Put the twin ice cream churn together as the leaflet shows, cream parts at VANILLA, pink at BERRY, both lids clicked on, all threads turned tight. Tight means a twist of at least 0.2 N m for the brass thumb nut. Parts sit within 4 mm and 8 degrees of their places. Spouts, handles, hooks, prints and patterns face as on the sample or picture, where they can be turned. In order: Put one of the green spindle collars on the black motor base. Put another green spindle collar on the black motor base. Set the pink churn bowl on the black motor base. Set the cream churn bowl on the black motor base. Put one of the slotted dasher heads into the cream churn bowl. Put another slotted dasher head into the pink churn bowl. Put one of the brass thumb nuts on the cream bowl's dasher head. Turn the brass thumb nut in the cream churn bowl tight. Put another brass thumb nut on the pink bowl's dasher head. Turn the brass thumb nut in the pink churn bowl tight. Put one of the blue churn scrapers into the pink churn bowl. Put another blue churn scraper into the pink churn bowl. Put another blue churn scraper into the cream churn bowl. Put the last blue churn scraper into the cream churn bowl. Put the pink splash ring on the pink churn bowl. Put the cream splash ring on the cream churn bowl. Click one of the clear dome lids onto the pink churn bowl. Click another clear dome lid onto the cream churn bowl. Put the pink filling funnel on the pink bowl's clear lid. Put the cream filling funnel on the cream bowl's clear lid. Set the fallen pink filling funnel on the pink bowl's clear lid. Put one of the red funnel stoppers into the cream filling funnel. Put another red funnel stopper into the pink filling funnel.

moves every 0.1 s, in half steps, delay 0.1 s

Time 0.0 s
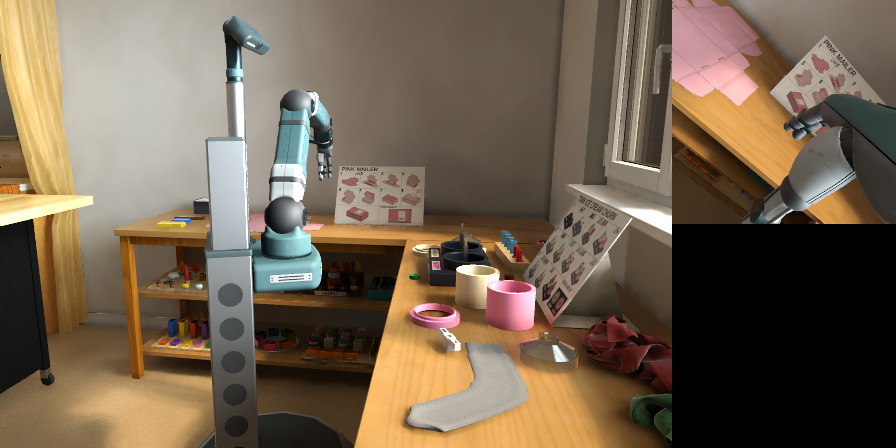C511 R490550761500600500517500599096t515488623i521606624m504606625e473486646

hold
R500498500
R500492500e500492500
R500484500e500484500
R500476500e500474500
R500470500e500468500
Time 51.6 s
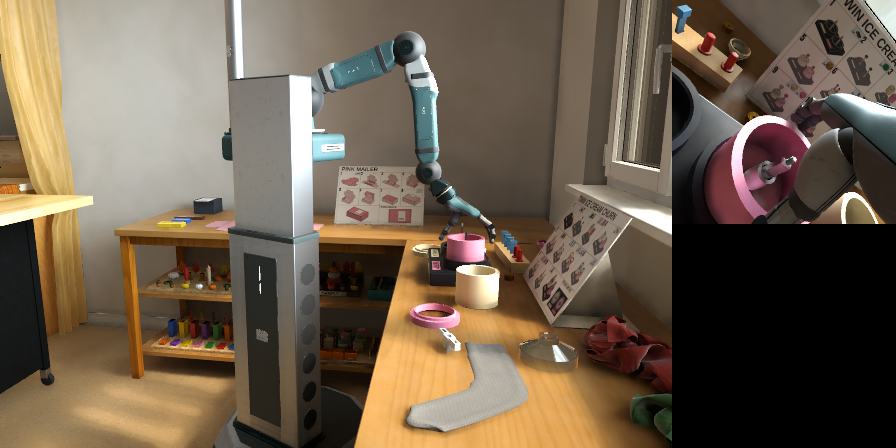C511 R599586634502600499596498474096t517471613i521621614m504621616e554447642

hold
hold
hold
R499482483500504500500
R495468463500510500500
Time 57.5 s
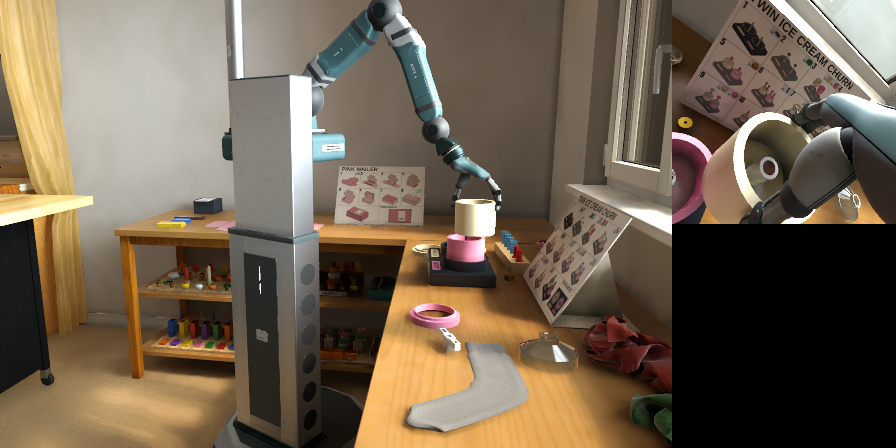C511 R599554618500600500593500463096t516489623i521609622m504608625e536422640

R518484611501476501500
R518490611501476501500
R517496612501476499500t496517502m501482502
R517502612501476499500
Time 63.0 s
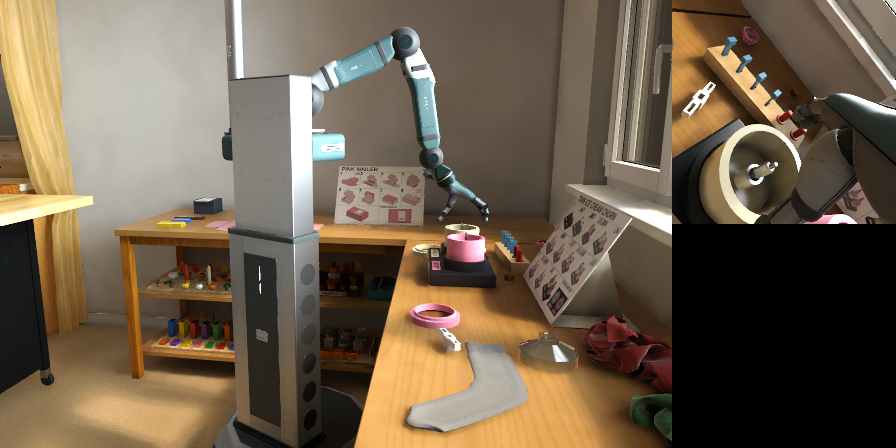C511 R605577673498600500600502505096t515473615i521620616m504620617e553440667

R541482550509502505500i500487508m500488508
R549488563510504509500i500487505m500488504
R550508570510504509500t500505503i500487504m500488503
R546530568509504508500t500504502i500490502m500489501
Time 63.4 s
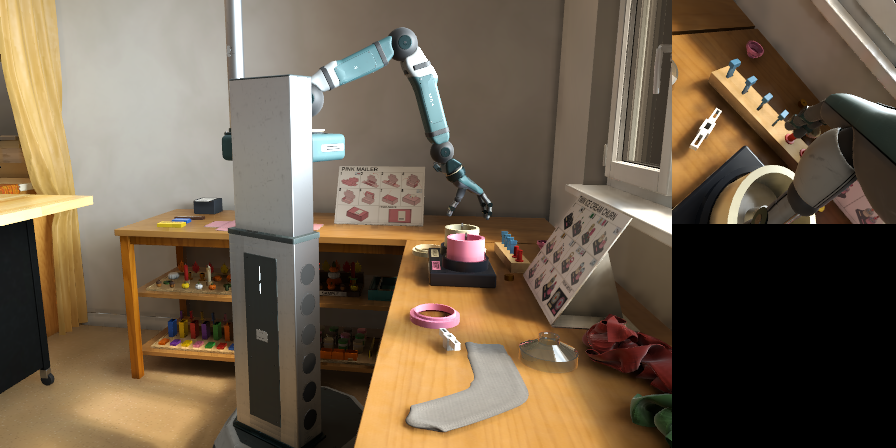C511 R615576686492599507600508503096t515484621i521602625m504603625e553442673

R539554562507504507500t500505503i500493501
R531568555509504505500t500510503i500496500m500495500
R525578547507504504500t500510502m500496500
R519576539504502504500t500509501
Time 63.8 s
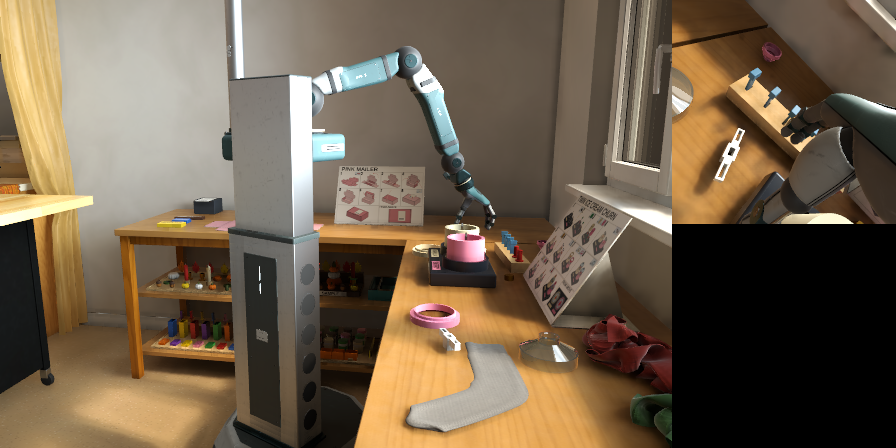C511 R622589698487598512599513500087t515493624i521595626m504596625e559457679

R513564528503502503500t500506500
R508546518t500503501i500497500m500499500
R505524510t500511502i500492501m500496500
Rt500501500i501500500m500501500
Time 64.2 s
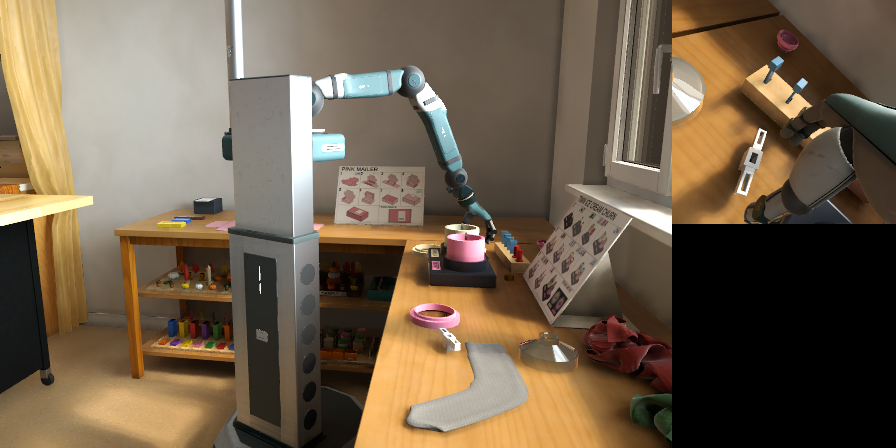C511 R624600702486598514599514500077t515500625i521592626m504593625e560468682

Ri500503500m500501500
hold
R500504500
R500522500500500500500
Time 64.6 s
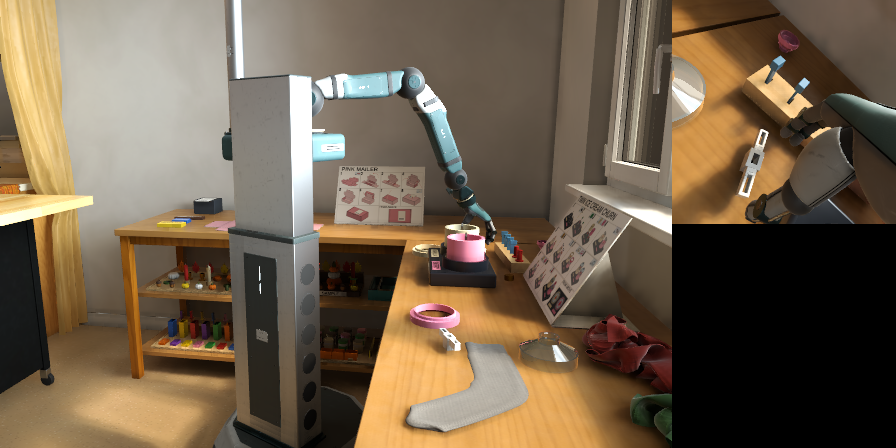C511 R624600702486598514599514500079t515500625i521594626m504594625e561468682

R499540499
R500544500
R500538503
R498524511501498499500
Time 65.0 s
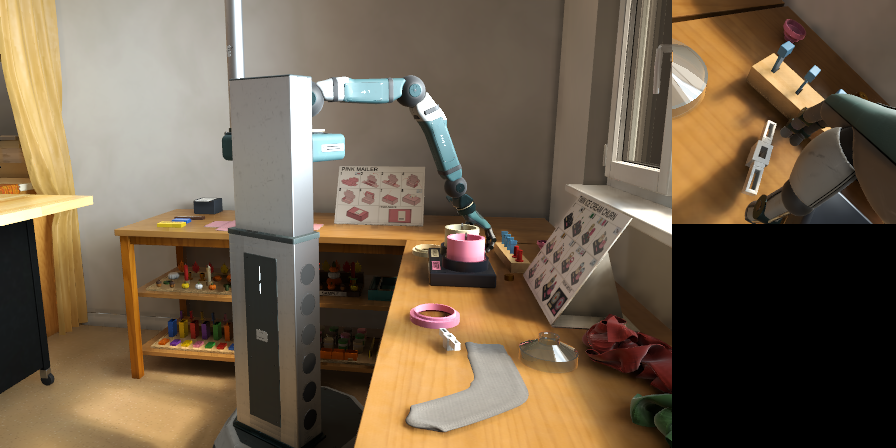C511 R624609703486598514599514500080t515500624i521594626m504594625e561476682

R495510520500496500500
R497502524500496500500
R494500524500496500500
R493500523500496500500
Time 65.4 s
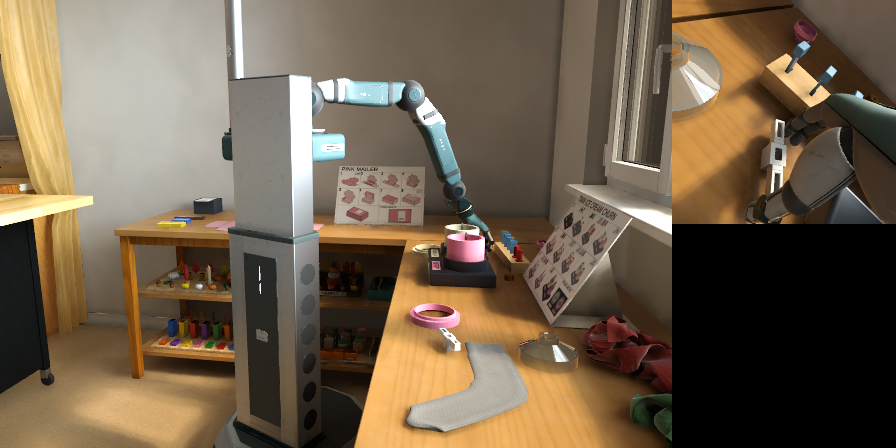C511 R623610707486598514599514503080t515500624i521594626m504594625e561478685

R490500523500494500500
R486500522
R483498519500496500500
R481498518500496500500
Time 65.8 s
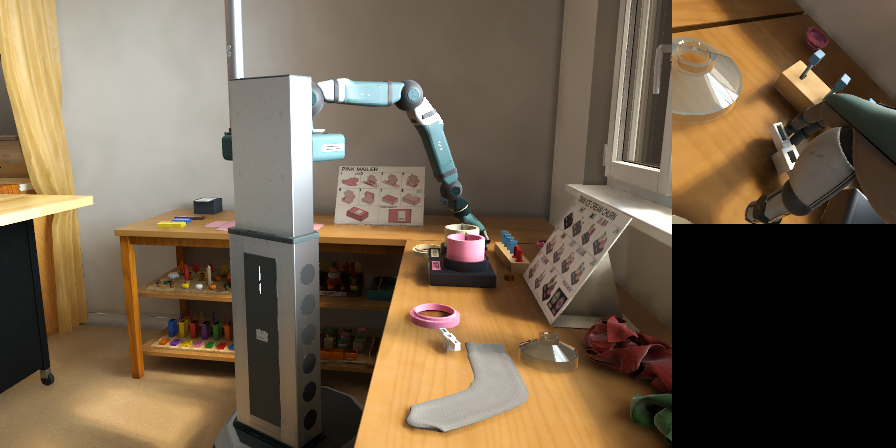C511 R620610711485598513599514506080t515500624i521594626m504594625e560477687

R481500515500496500500
R481500512500496500500
R482498508
R488492505
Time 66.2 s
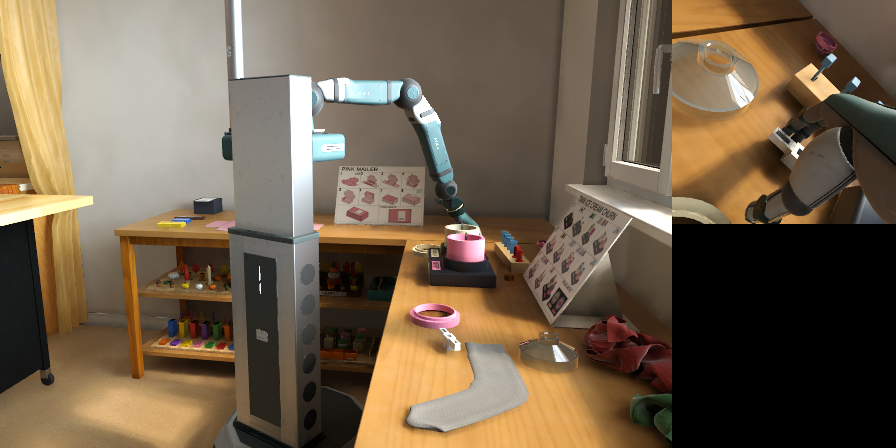C511 R616610714485598512599514509080t515500624i521594626m504594625e559475689

R496484504
R500470503
R501462501
R500474500
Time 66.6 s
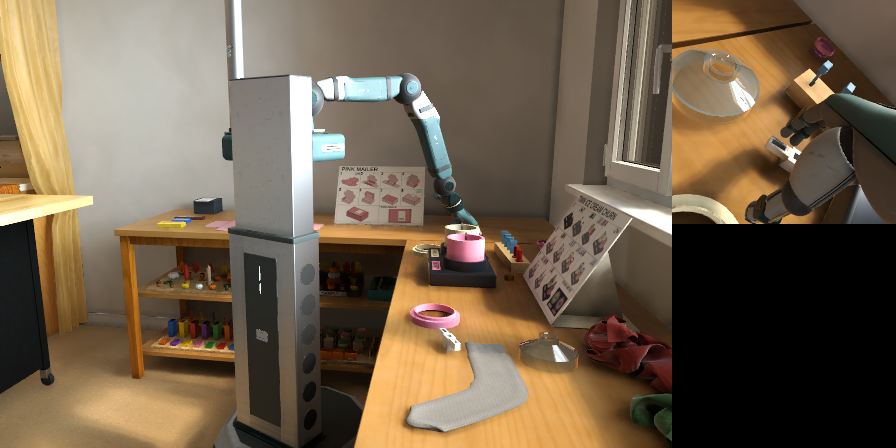C511 R615604714485598513599514509080t515500624i521594626m504594625e559470690

R499490501
hold
R500500500
R503500497500500497500t500505500i500495500m500494500
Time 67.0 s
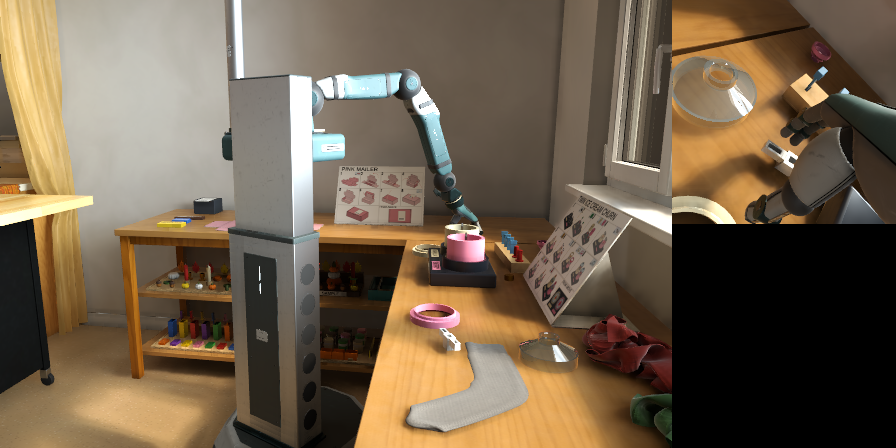C511 R615603715485598513599514509080t515500624i521594626m504594625e558468690

R515494486500498492500t500511500i500489500m500488500
R530490476501498484500t500511500m500488500
R534490471499498480500t500511500i500490500m500488500
R531492474499498483500t500510500i500489500m500488500
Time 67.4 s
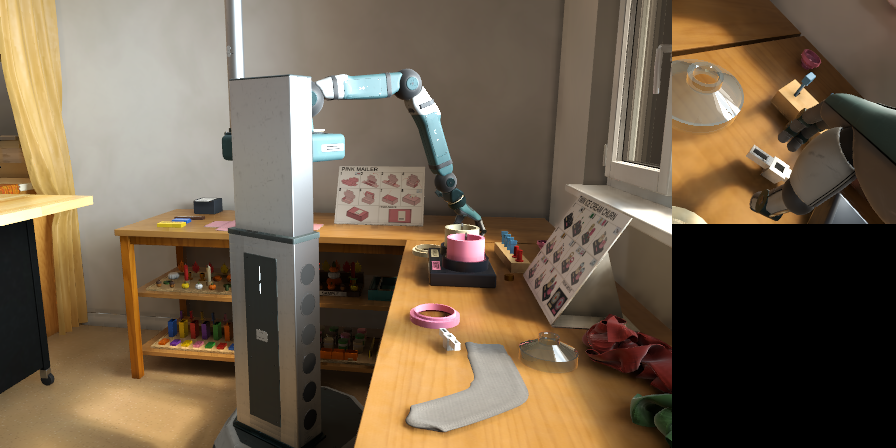C511 R621601710494599512599504510057t515511625i521583626m504581625e559469687

R519494485498498490500t500510500i500489500m500488500
Rt500509500i500489500m500495500
Rt500508500i500494500m500496500
Rt500503500i500496500
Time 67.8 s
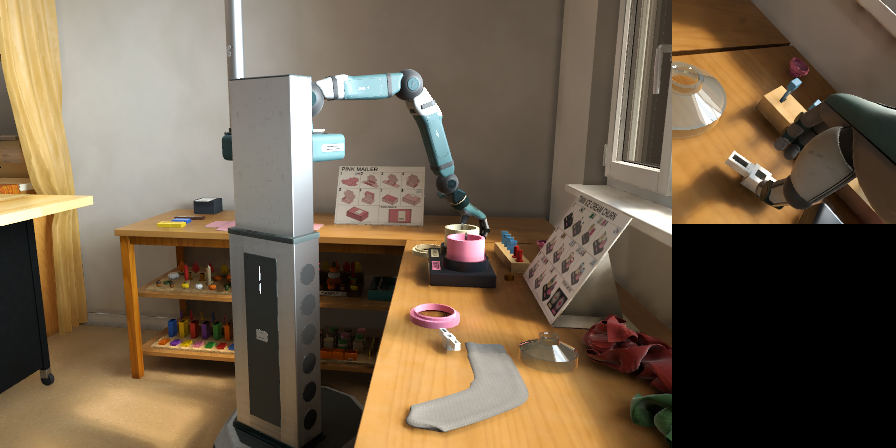C511 R623601709499599512599500511034t515522625i521571626m504571625e560469686

Rt500499500m500499500
R500502500t500507498i500494498m500497499
R499514501t500502500i501500500m500499500
R499528501i500501500
R499536501
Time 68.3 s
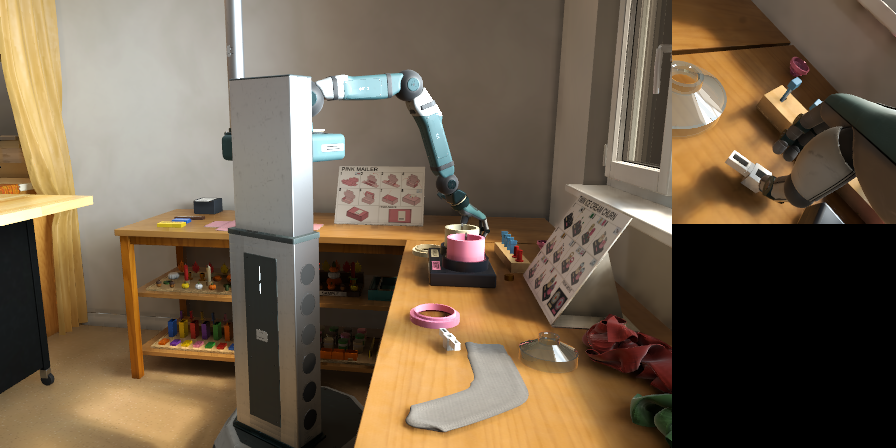C511 R623603709498599512599500511027t515526624i521567625m504569625e560472686

R500534503i500501500
R499530504
R499526504
R500516503501500499500
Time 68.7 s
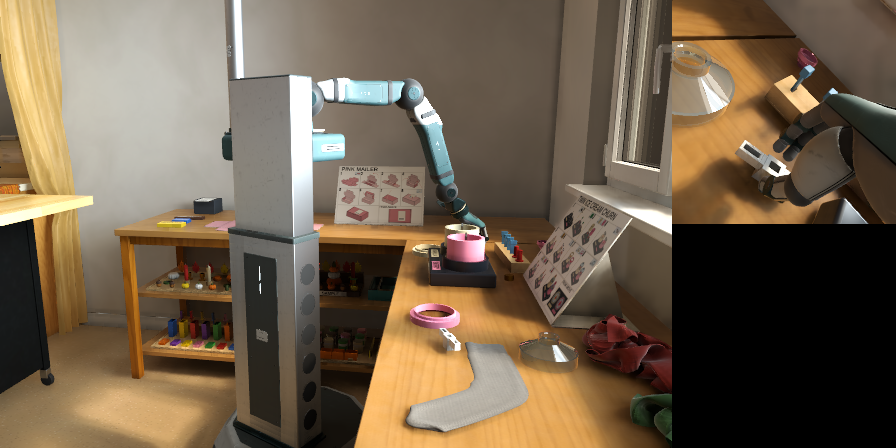C511 R623610709498599512599500511029t515524625i521569625m504569625e560478686

hold
hold
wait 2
Rt500506500i500495500m500495500
hold
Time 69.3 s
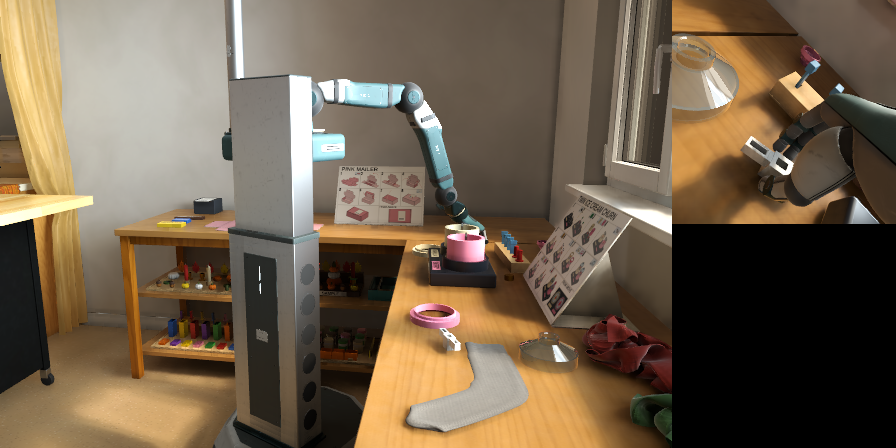C511 R623611710499599512599500511029t515525625i521569625m504569625e560479686

Rt500506500i500495500m500495500
Rt500505500i500495500m500495500
Rt500505500i500495500m500495500
Rt500500499i500495500m500495500
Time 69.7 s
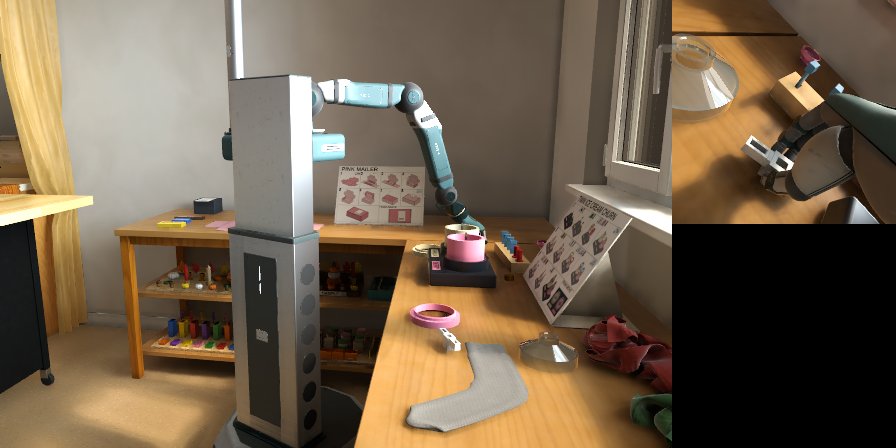C511 R623611710499599512599500511017t515531625i521563626m504563626e560479686

Rt500506498i500497499m500499499
Rt501513496i499494498m500498498
R500496500t502519494i499492496m500497497
R500472500t502517495
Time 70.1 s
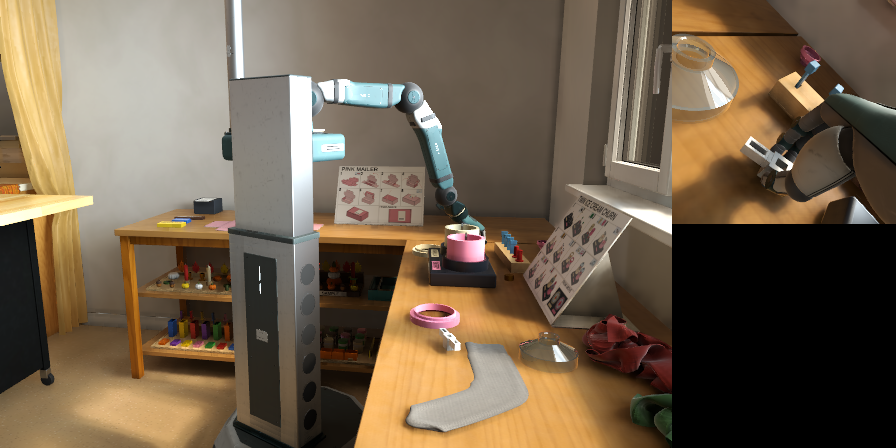C511 R623611710499599512599500511015t515532624i521562626m504562625e560479686

R500446497i500490496m500494498
R498420493
R495402488500502500500
R490396475500504500500
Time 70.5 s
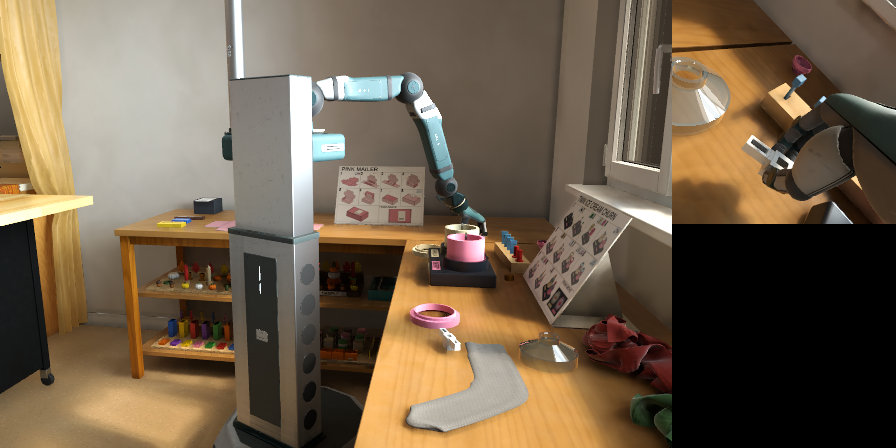C511 R623598709499599512599499511014t515533624i521562625m504562625e559463685

R487402461499506501500
R480410447500510503500
R475418435500512503500
R466432424500514500500
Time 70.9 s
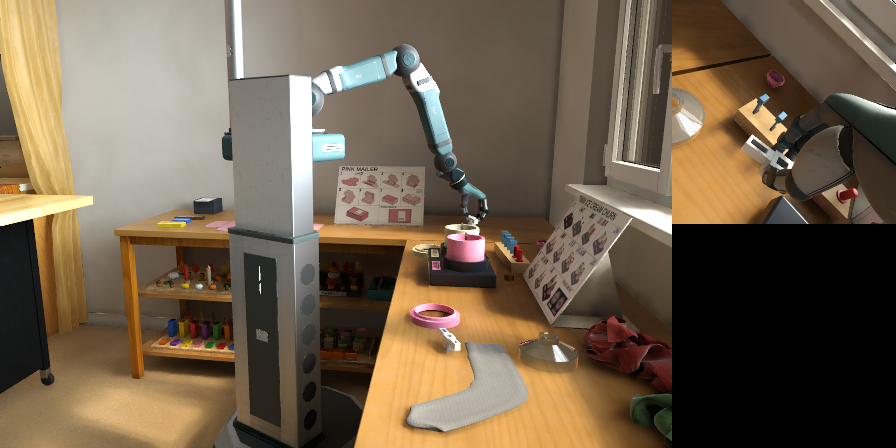C511 R620577699500599513600500505014t515533624i521562625m504562625e554444679

R460448416500516500500
R454470410500518500500
R451488410499518501500
R458502427499514501500
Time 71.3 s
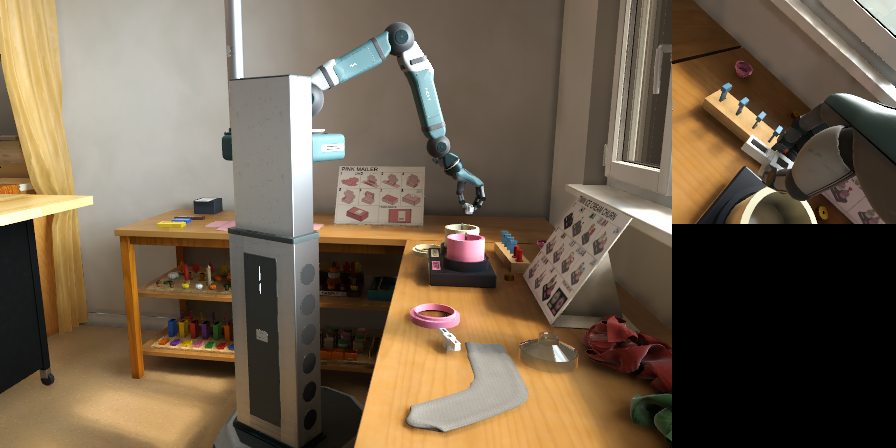C511 R611568682502599513600499493014t515533624i521562625m504562625e549434669

R469510448499510501500
R483510471
R494504489500502500500
hold
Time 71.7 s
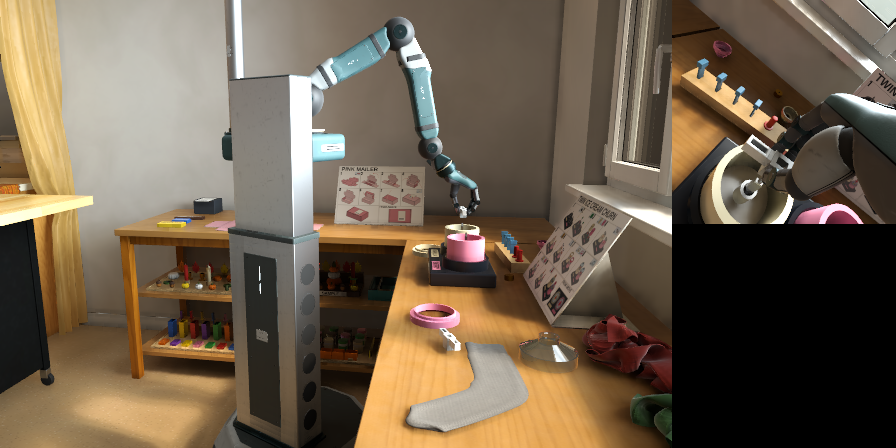C511 R605569672502599512599500487014t515533624i521562625m504562625e549433665

hold
R500512500497496497500
R499524499496494496500
R500530500496494496500
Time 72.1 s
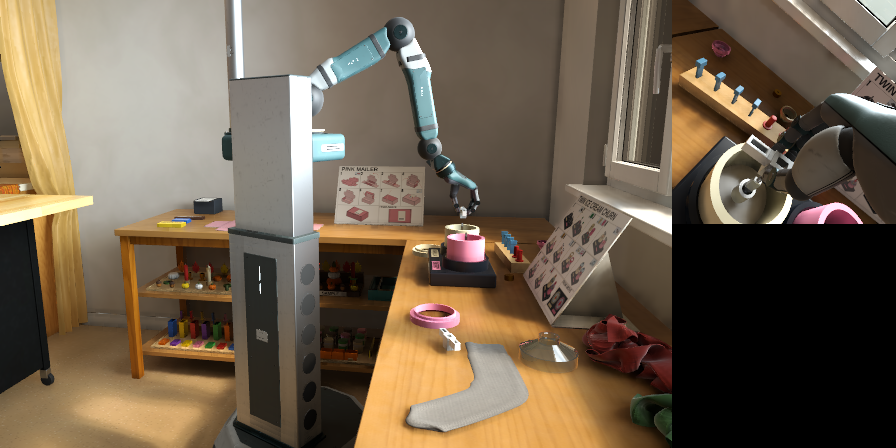C511 R605571672503599511599498488014t515533624i521562625m504562625e551435665

R500530500
R500534500
R500542500
R500540500
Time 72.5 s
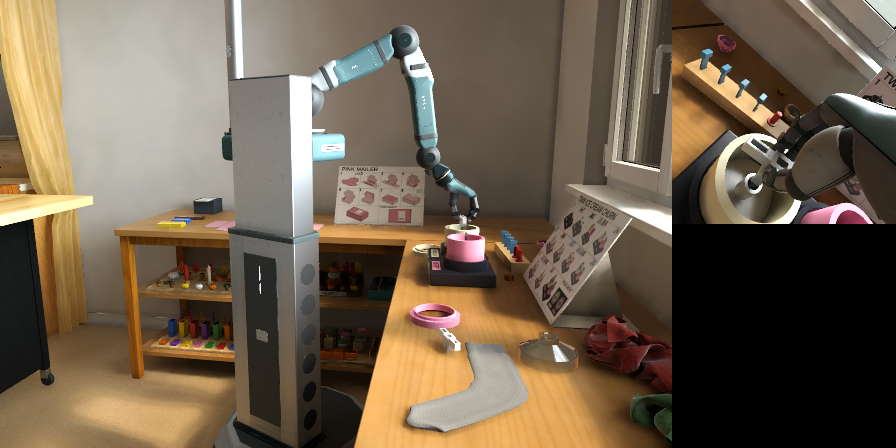C511 R605578672504599510599497490014t516533624i521562625m504562625e554442666

R500530500
R500516500
R500504500t500515495i499490497
hold
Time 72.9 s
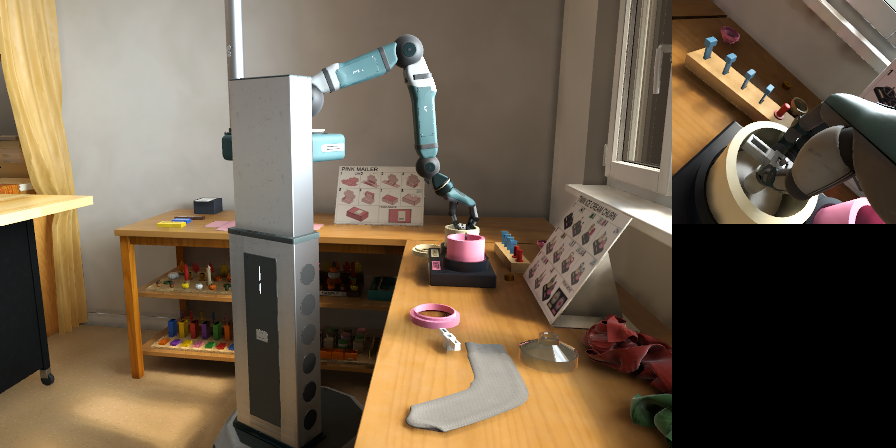C511 R605583672504599510599497490014t516533624i521562625m504561625e556446666

hold
Rt500512497i500492498m500496499
Rt500504499i500497499m500499499
Rt500499500i500501500m500501500
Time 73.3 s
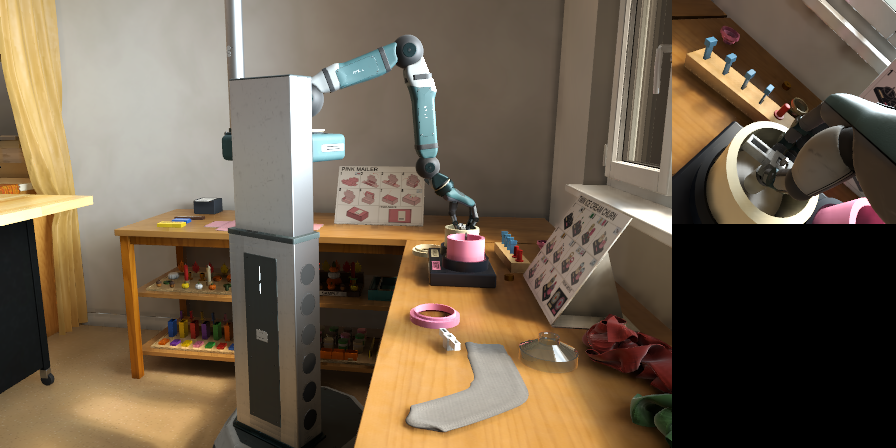C511 R605583672504599510599497490014t516532624i521562625m504562625e556446666

Rt500497500i500503500m500503500
Rt500495500i500505500m500505500
Rt500493500i500507500m500507500
Rt500495500i500505500m500505500
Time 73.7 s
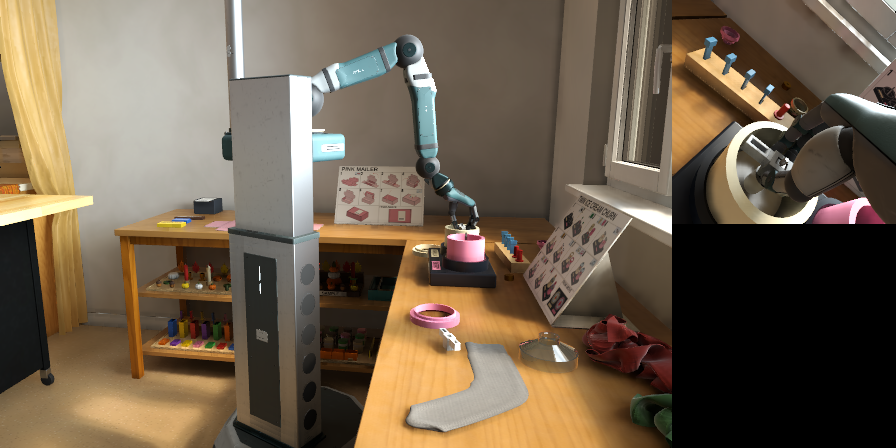C511 R605583672504599510599497490022t516528624i521566625m504566625e556446666

Ri500502500
hold
hold
R500496500
R501478499
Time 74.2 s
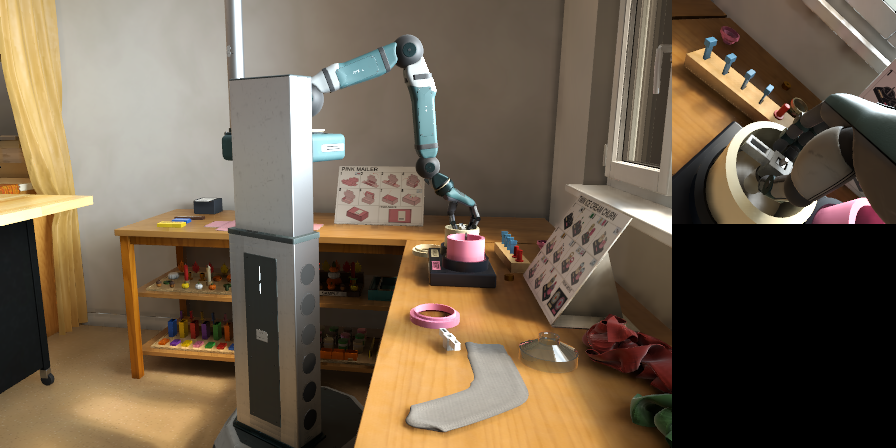C511 R605583672504599510599497490030t515525624i521569625m504569625e556446666

R505460494497498500500
R516454479493496499500
R529462465489492498500
R545478447483488498500
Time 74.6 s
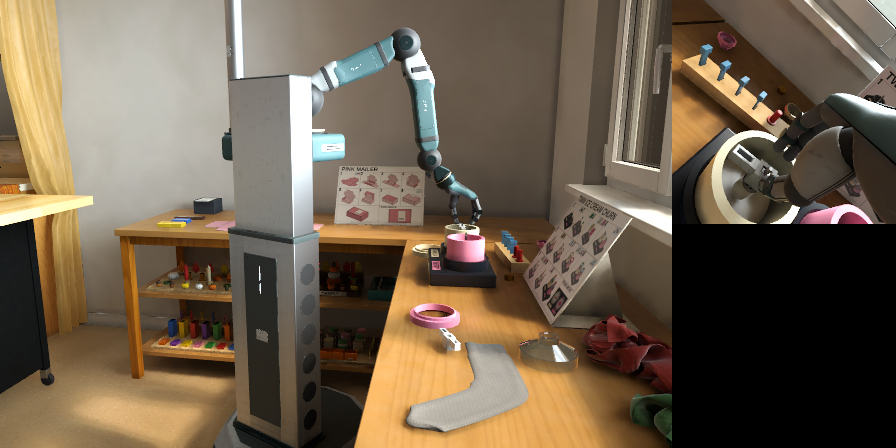C511 R608575669505600506600495492030t515524624i521569625m504569625e553439663

R557496433477486498500
R561512426476484500500
R560524428476484500500
R559532429476484500500
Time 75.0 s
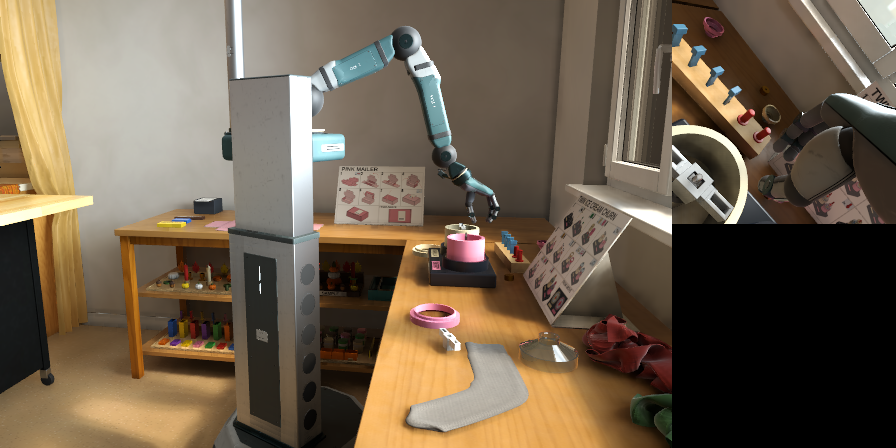C511 R620575655506599491600495504030t515524624i521569625m504569625e555444657

R556538429477484498500
R553544432477484498500
R551546438479484500500
R539542451483488501500
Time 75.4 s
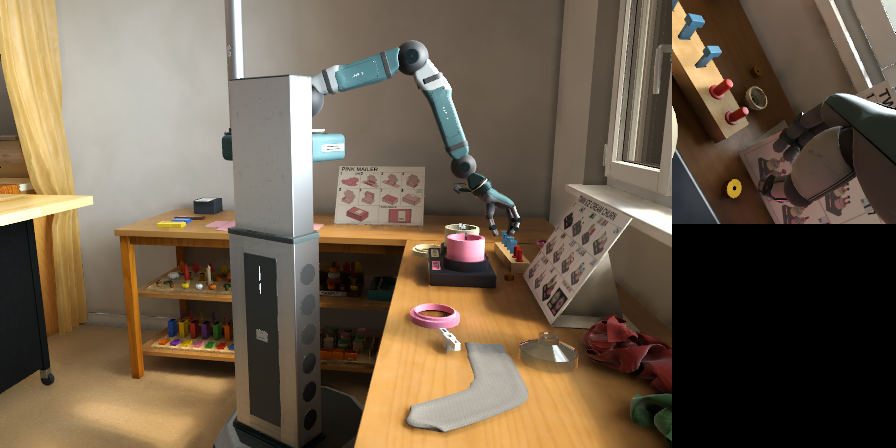C511 R632584640508596475599496517030t515524624i521569625m504569625e559457650

R527532467489492498500
R512518484494496497500
R503506494
hold
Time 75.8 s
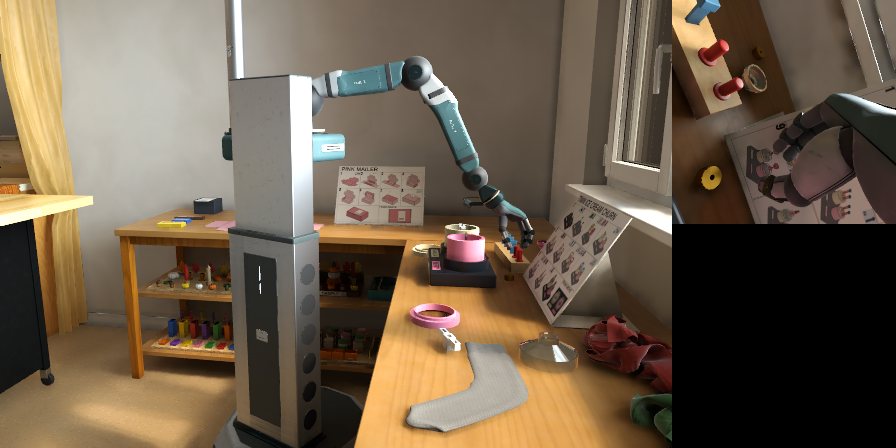C511 R637590634510594468598498522030t515524624i521569625m504569625e560464648

R500500500500500500500
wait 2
B496500500
B488500499
B479500498
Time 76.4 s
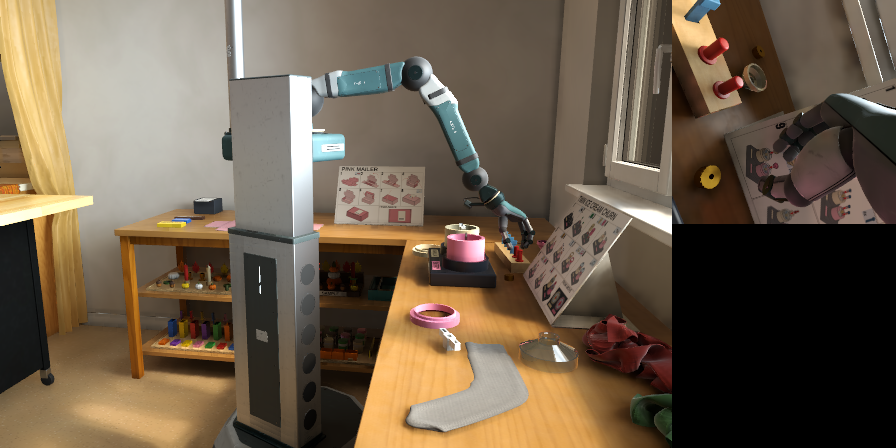C511 R637590633510594468597498522030t515524624i521569625m504569625e559464647

B471500497
B464500496
B457500496
B450500496
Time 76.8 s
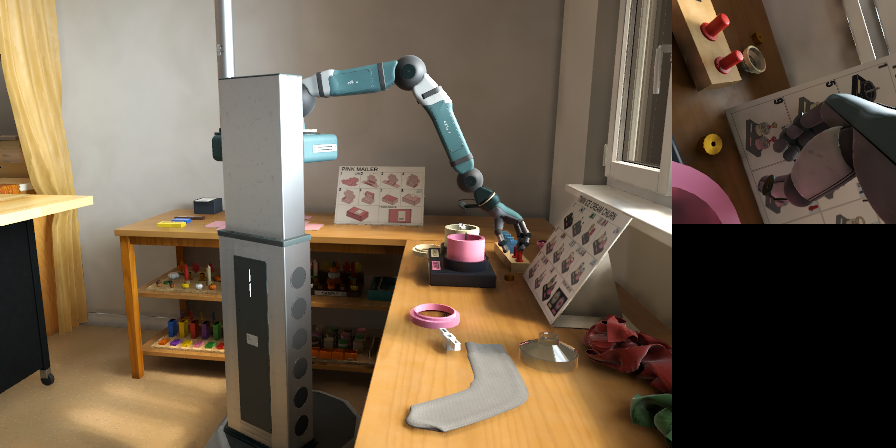C511 R629590622509594468598498522030t515524624i521569625m504569625e550464634

B444500496
B439501495
B435501495
B431500497
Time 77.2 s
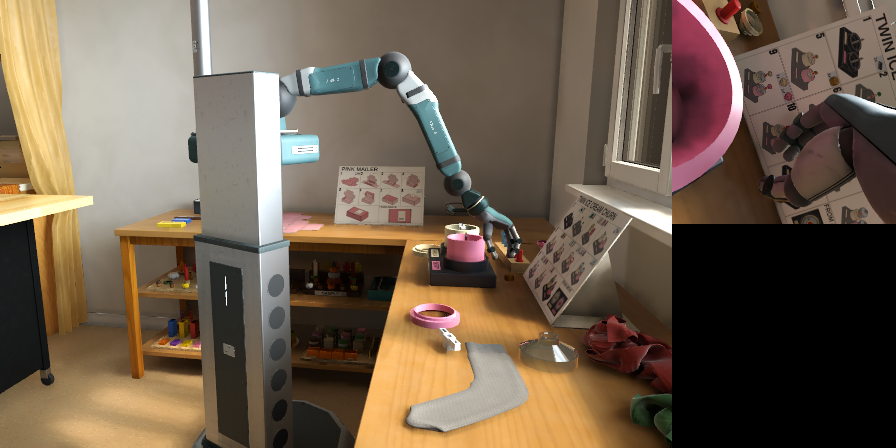C511 R613590599509594468598498520030t515524624i521569625m504569625e534464613

B429500498
B428500496
B429501495
B430501495
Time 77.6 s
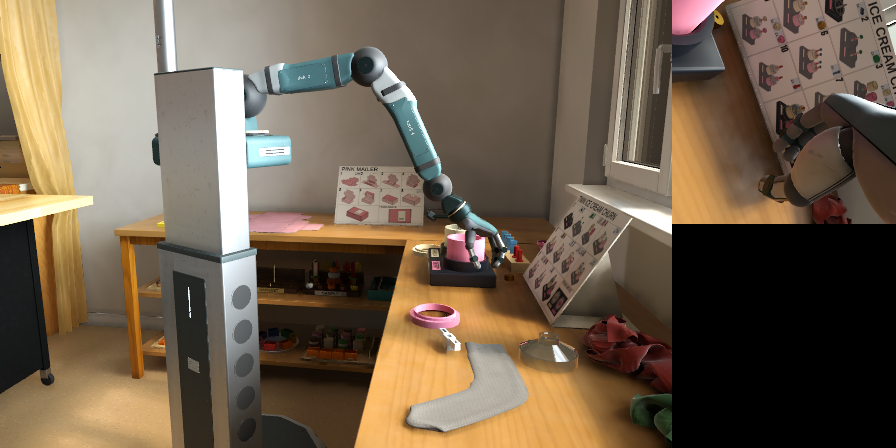C511 R594590574509594468598497519030t515524624i521569625m504569625e515464588

B432500496
B434500498
B438500497
R500500500 B443500496
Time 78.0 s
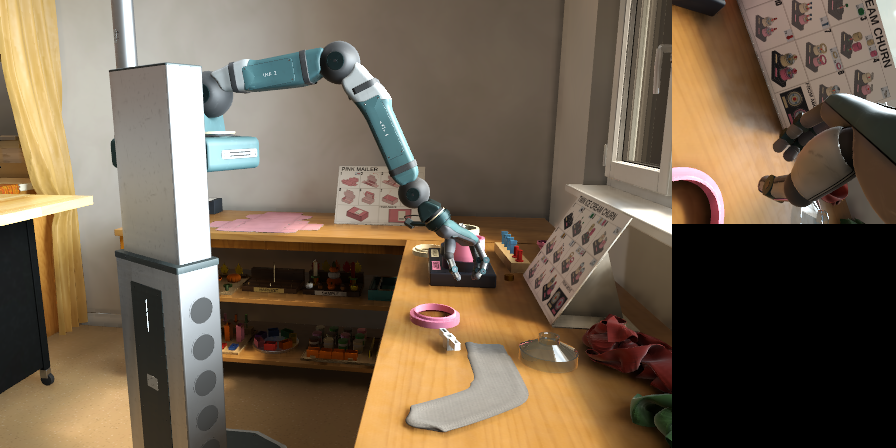C511 R575590550508594468598497518030t515524624i521569625m504569625e497464565

B449500497
B456500497
B463500497
B471500498
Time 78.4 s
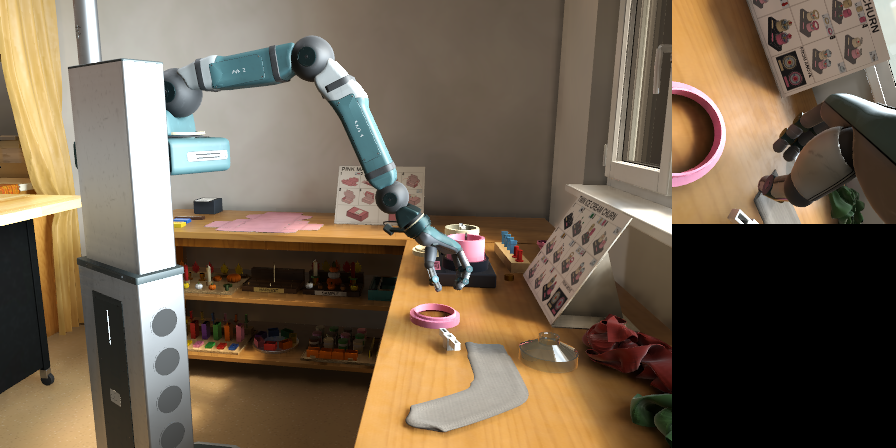C511 R561590532508594468598497517030t515524624i521569625m504569625e485464549

B478500498
B487500499
hold
hold
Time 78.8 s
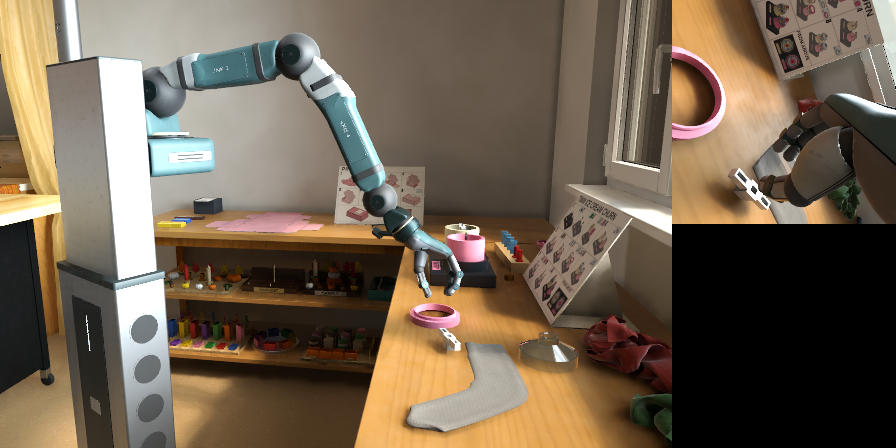C511 R556590525508594468599497517030t515524624i521569625m504569625e480464544

R503504500 B500500500
R504512490497498500500
R506524478496498502500
R513540471493496502500
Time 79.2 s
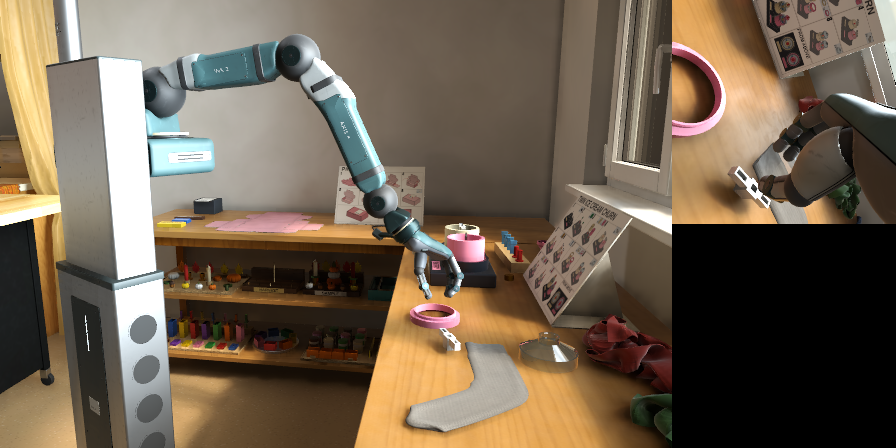C511 R557591523508594467598498517030t515524624i521569625m504569625e481467543

R517548469493496502500
R513540471493496502500
R509528478
R505514488
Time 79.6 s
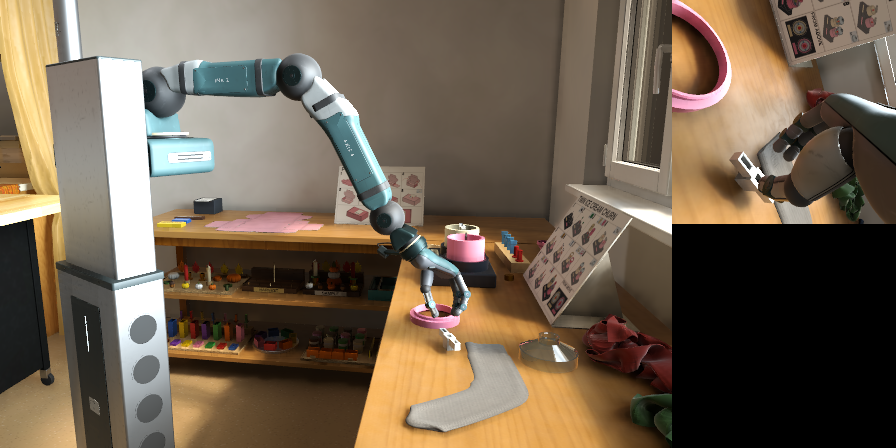C511 R560600517507592463598500520030t515524624i521569625m504569625e481477540

R501504496499500499500
hold
hold
R501514496
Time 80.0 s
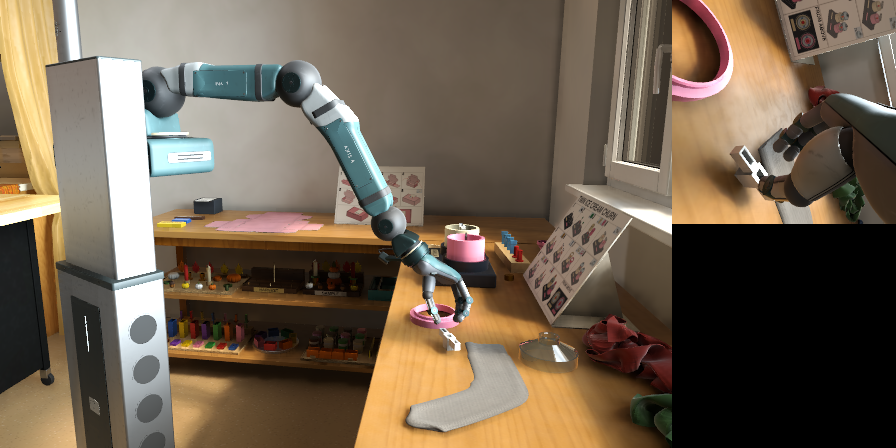C511 R560601516508592462598500520030t515524624i521569625m504569625e481478540

R502528491
R502534489500502500500
R502534489
R501530490
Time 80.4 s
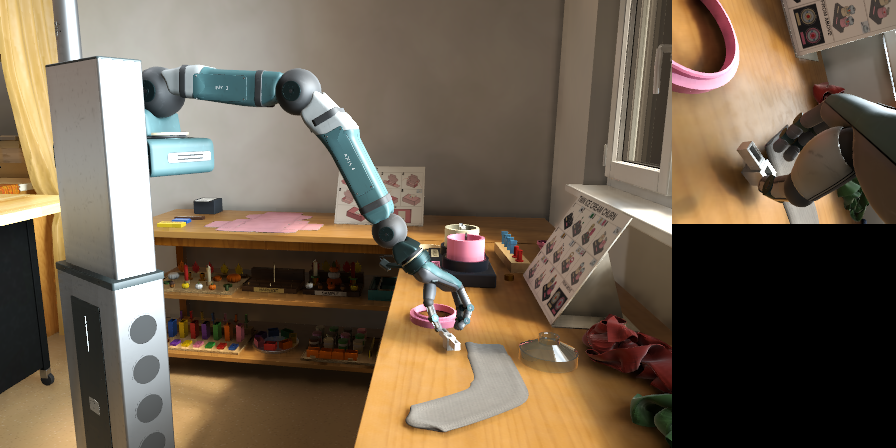C511 R560607514507592462598500519030t515524624i521569625m504569625e481486539

R501524493
R501514496
hold
hold
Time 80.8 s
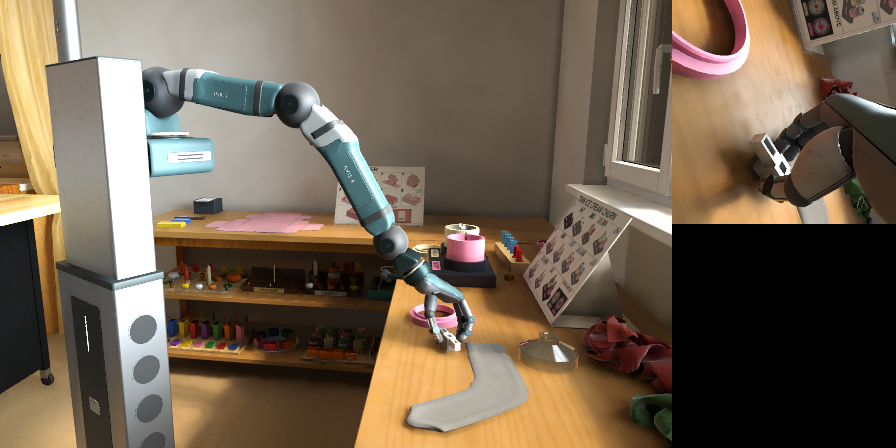C511 R561612513507592462598500519030t515524624i521569625m504569625e480490539

hold
Rt500506500i500495500m500495500
hold
Ri500495500m500495500
Rt500505500i500495500m500495500
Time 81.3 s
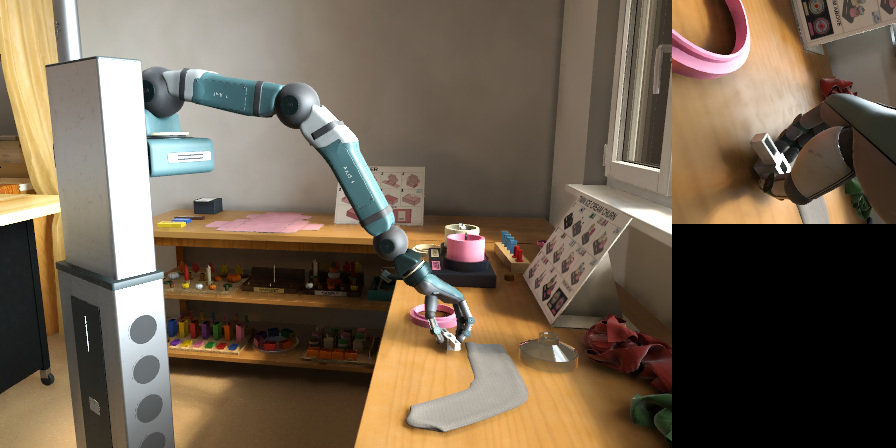C511 R561611513507592462598500519021t516529624i521565625m504565625e480490539

Ri500495500m500495500
Rt499502500i500495500m500495500
Rt500503499i500498499m500499499
Rt501510497i500495498m500498498
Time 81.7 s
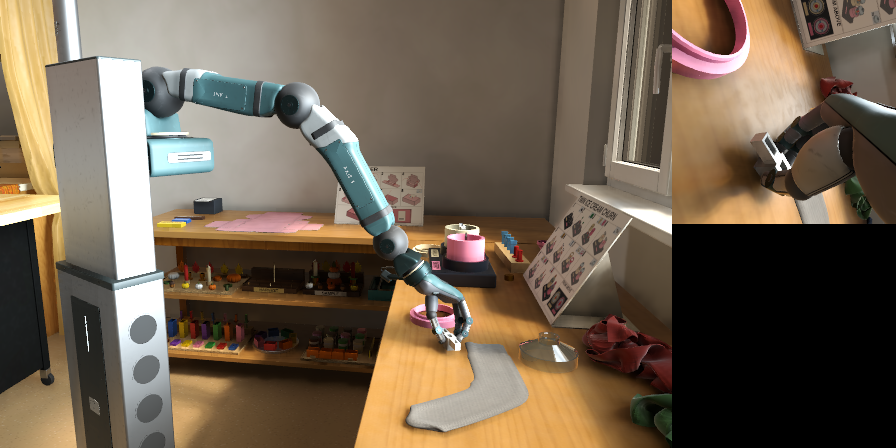C511 R561611513507592462598500519016t515530625i521561626m504561626e480489539

Rt501516495i499492497m500497498
Rt501517495i499491497m500495498
R496486499i499490497
R490462499500502500500
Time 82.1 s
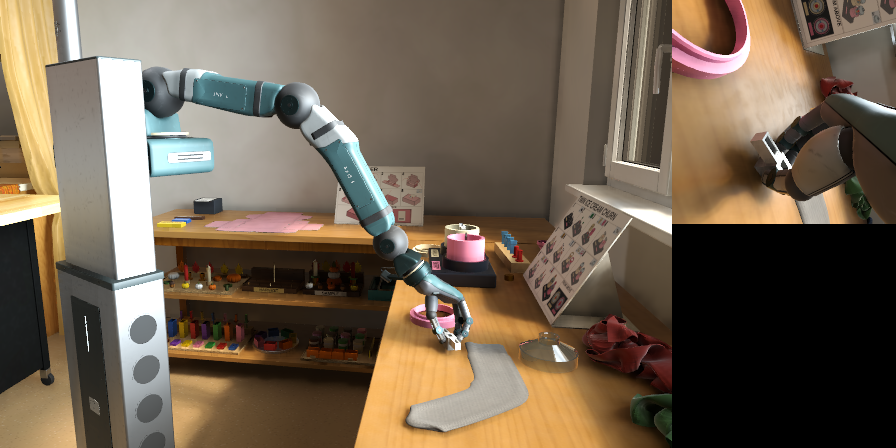C511 R561611513507592462598500519014t515532624i521562625m504562625e480488539

R473442497
R449430494500504500500
R427430491500506500500
R413436489500508500500
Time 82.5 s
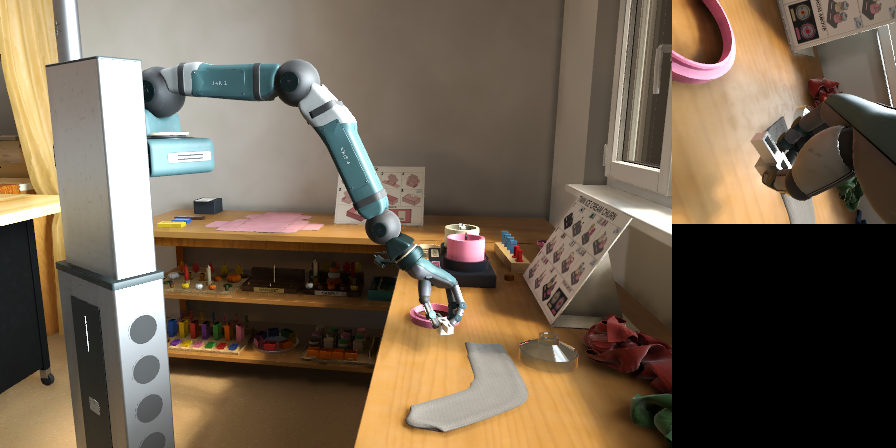C511 R553599512507592461599500517014t515532624i521562625m504562625e479469537

R406446488501508501500
R403452488500508503500
R402456487500508503500
R400458485500510500500
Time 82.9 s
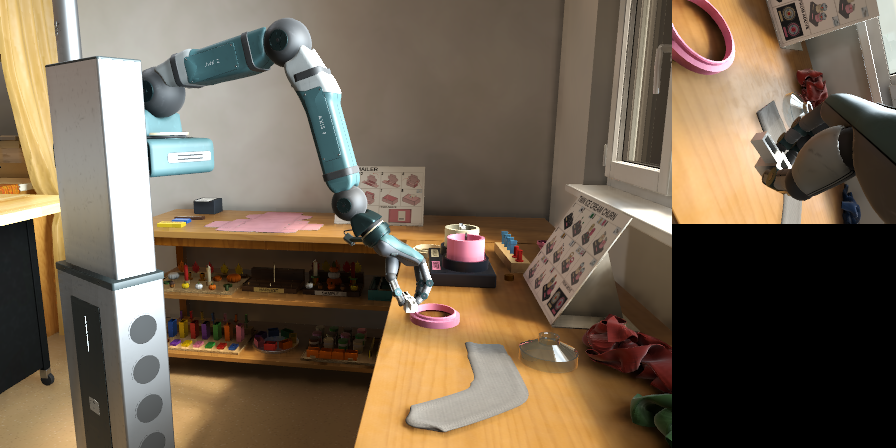C511 R533587510505592461599500511014t515532624i521562625m504562625e474452534

R399460484500512500500
R397462485500512503500
R397464485500512503500
R397464485499514501500
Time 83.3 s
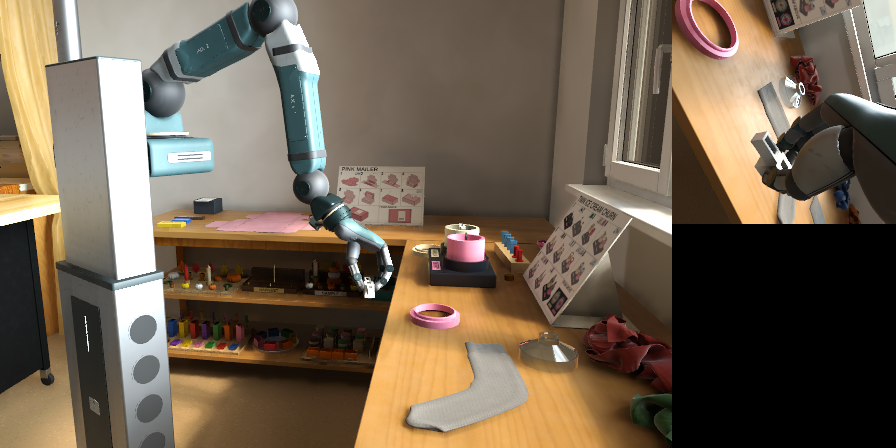C511 R512578508501592461600500503014t515532624i521562625m504562625e467440530

R399464484500514500500
R400464485500516500500
R410468486500514503500
R430474488500512503500
